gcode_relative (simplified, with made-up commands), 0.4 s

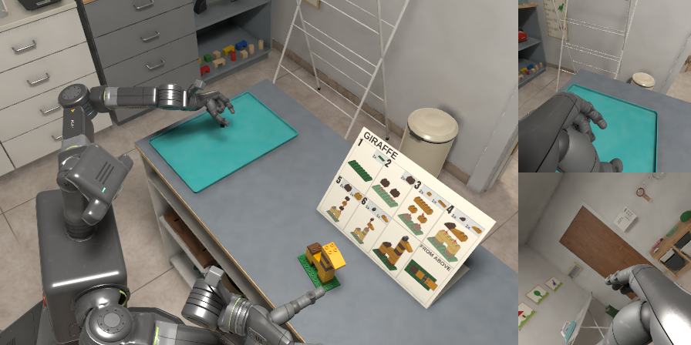R 450 -444 425, 99 -11 6, -11 -99 11, 96, tips 15 -12 123, 21 106 124, 4 106 125, -13 107 122, -28 104 102. L 543 415 133, 55 -40 -73, -58 -81 0, 29, tips 15 -17 124, 15 -77 125, 6 -44 74, -10 -40 66, -22 -39 59. Base. Camera 220 -716 1174, 24 62 -75, 94 -35 0

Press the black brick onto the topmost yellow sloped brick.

T2 G91 G1 X-10.2 Y82.4 Z-39.1 A0.0 B-0.2 C8.0 S28.5
